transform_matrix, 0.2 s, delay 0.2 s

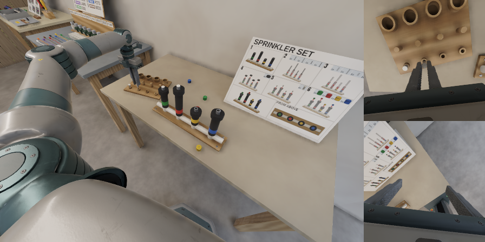R 604 -345 419, 0 0 -100, -83 -55 0, 128. L 633 640 69, 0 0 -100, 0 -100 0, 16. Base. Camera 123 38 571, 56 30 -77, 48 -88 0
right matrix: 0.554 -0.832 0.002 0.604 -0.832 -0.554 -0.002 -0.345 0.003 -0.001 -1.000 0.419; gripper: 0.128
left matrix: 1.000 0.000 0.000 0.633 0.000 -1.000 -0.004 0.640 0.000 0.004 -1.000 0.069; gripper: 0.016
base: 0.000 0.000 0.000

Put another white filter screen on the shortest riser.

right matrix: 0.554 -0.833 0.002 0.603 -0.833 -0.554 0.000 -0.346 0.001 -0.001 -1.000 0.418
left matrix: 1.000 -0.001 0.000 0.653 -0.001 -1.000 -0.002 0.580 0.000 0.002 -1.000 0.130; gripper: 0.013
